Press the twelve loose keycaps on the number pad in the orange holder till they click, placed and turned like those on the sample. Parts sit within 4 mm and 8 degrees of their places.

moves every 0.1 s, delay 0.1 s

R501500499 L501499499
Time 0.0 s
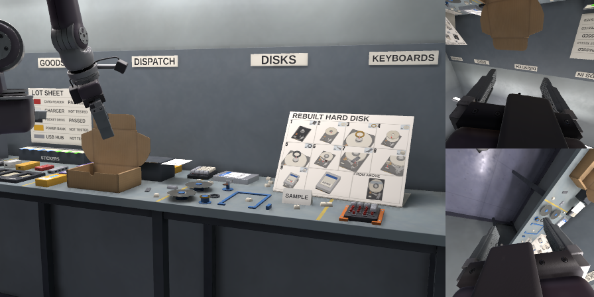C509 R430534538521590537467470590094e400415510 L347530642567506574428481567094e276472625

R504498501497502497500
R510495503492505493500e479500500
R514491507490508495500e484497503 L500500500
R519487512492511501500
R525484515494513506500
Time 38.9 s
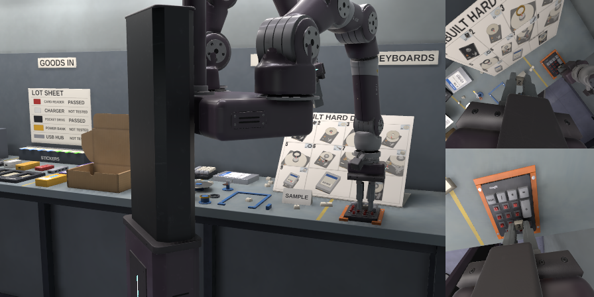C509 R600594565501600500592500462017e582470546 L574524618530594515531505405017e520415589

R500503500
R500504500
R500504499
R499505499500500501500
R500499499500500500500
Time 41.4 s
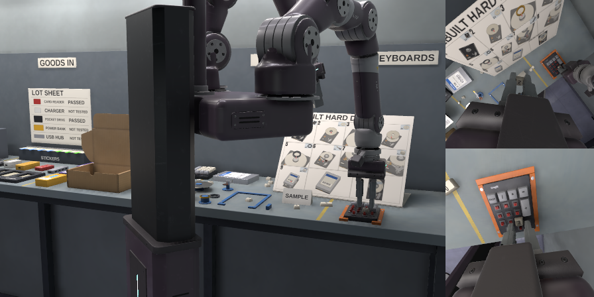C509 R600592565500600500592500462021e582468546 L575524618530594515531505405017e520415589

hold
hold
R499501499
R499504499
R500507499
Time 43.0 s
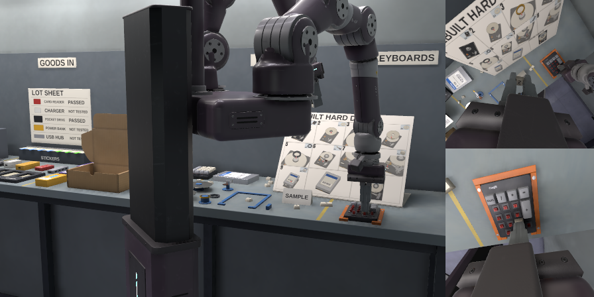C509 R600594565501600501592500462000e582472546 L574523618530594515531505405017e520415590

R499475498502502499500 L505509492498498499500
R499462497504503497500 L505515483497496498500
R498472497503502497500 L502511485
R498489498
R499498499 L500499498500499500500
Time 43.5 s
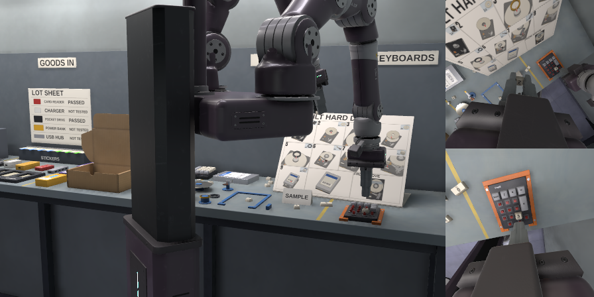C509 R599583565504600504591498459000e580460544 L576529614531594514535502406017e523417589

hold
L500500500
hold
hold
R499499499500500500528
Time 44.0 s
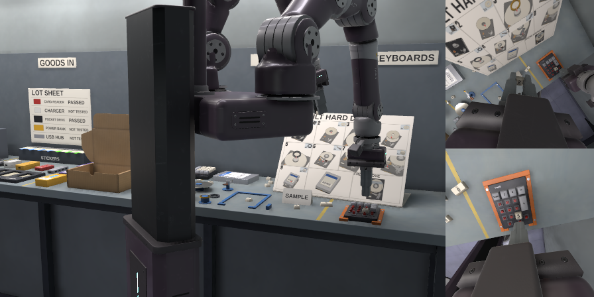C509 R600583565504600504591498459000e580460544 L577529614530594514536502407017e524417589

R500495498502501498500 L500504497
R500490496504501496500 L501511495499499500500
R500487495506501496500 L502515493499499499500
R499487495506501495500 L501515494500499499500
R500487495506501495500 L501514494500498500500
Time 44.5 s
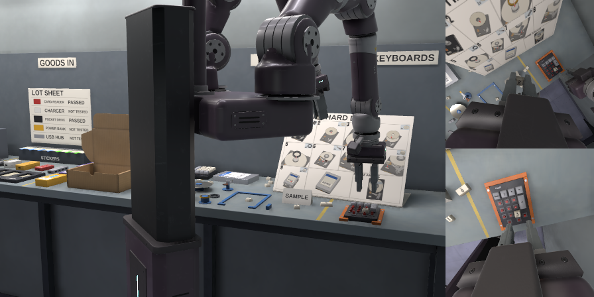C509 R600579563509599510591496458028e579456541 L577534612531594513536501407017e527420590

R499487495505501495500 L501514493499498500500
R500487495505502495500 L501514493499499499500
R500487494505502495500 L501515493499499499500
R501483482506505495500 L503527489498497499500
R503477464506510495500 L505546484496493498500
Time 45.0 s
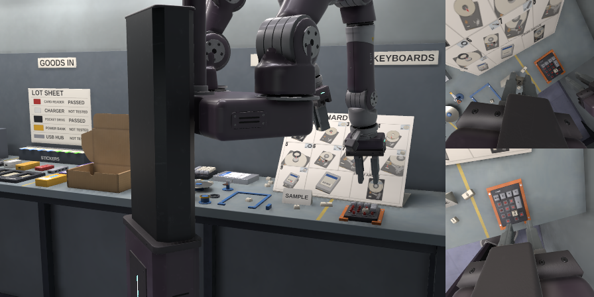C509 R600572561519596519589492454028e577450537 L578542609531594513539499408017e533424591

R506481449504515497500 L507559481494488497500
R508491441501517499500 L507561479492482497500
R508498437500519501500 L507559478490477496500
R507500437499519501500 L508555475489474496500
R506501437498519500500 L512541465488473498500
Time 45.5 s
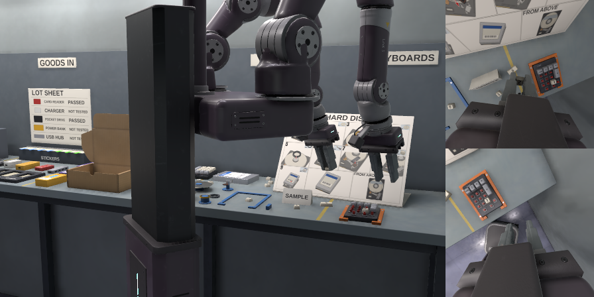C509 R604566533527595518572492431028e581442521 L583573599532594509565485425017e552448592

R506500436497518500500 L517521453487475502500
R506503446497515500500 L518507453489481506500
R504509462498511500500 L514503464494489511500
R503513475498508500500 L511503473496495514500
R502514480498507500500 L510503475496496515500
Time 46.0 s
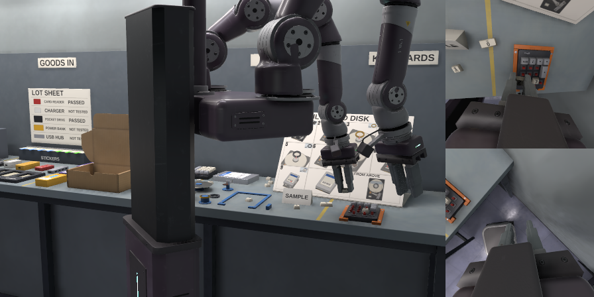C509 R607569506530595508552491415028e588443503 L591582579520598502587483454017e561459578

R502516482499506500500 L510505478498496514500
R500520488500505500500 L507511482500495510500
R499521494500504500500 L503516486500495507500
R498513498 L501511493
hold
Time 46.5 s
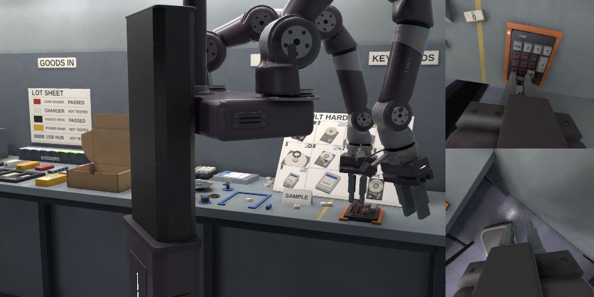C509 R608579500530595505544491410028e594453498 L596588569500600501592500462017e566467571

hold
hold
hold
hold
hold
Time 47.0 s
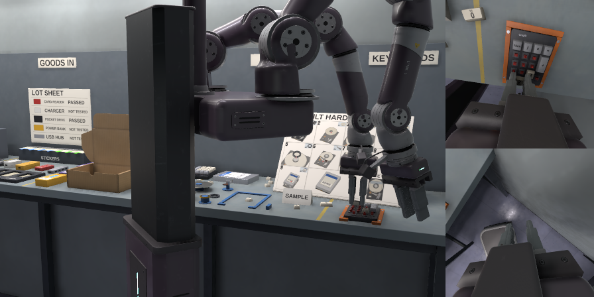C509 R607579500530595504544490411028e595454498 L596588569500600500592500462017e567468570

L500499501
hold
hold
hold
L500500501499499500500
L502501503
